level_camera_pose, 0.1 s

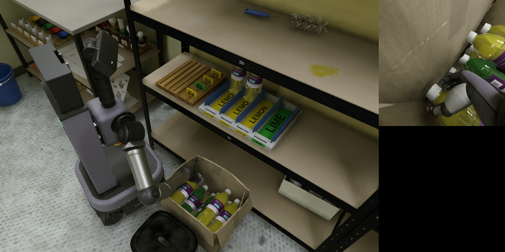R 48 1370 842, -11 76 64, 76 48 -44, 51, tips 13 8 105, 18 71 106, 4 71 105, -11 72 102. Base. Camera 1521, 0 74 67, 100 0 0
R512842461489576564576548456051t500500500i500500500m500500500r500500500 B500500500

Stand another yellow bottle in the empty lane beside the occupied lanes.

R511844461
